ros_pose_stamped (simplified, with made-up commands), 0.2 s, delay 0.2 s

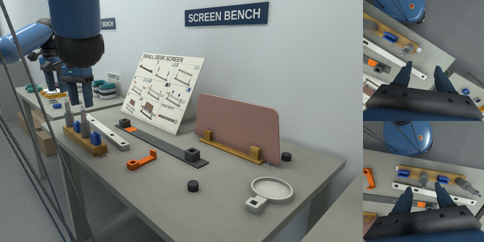R 345 126 161, 0 0 -100, 1 100 0, 57. L 415 335 179, 0 0 -100, 0 100 0, 57. Base. Camera -246 -577 387, 83 45 -33, 47 -88 -2
right_pose: {position: {x: 0.3448, y: 0.1264, z: 0.1612}, orientation: {x: 0.004, y: 1.000, z: 0.000, w: 0.001}}
right_gripper: {position: 0.0570}
left_pose: {position: {x: 0.4145, y: 0.3350, z: 0.1794}, orientation: {x: 0.000, y: 1.000, z: 0.000, w: 0.000}}
left_gripper: {position: 0.0570}
base: {forward: 0.0000, left: 0.0000, turn_left: 0.000}

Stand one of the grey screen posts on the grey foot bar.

right_pose: {position: {x: 0.3440, y: 0.1273, z: 0.1072}, orientation: {x: 0.004, y: 1.000, z: 0.000, w: 0.001}}
left_pose: {position: {x: 0.4146, y: 0.3352, z: 0.1792}, orientation: {x: 0.000, y: 1.000, z: 0.000, w: 0.000}}
base: {forward: 0.0001, left: 0.0000, turn_left: 0.000}
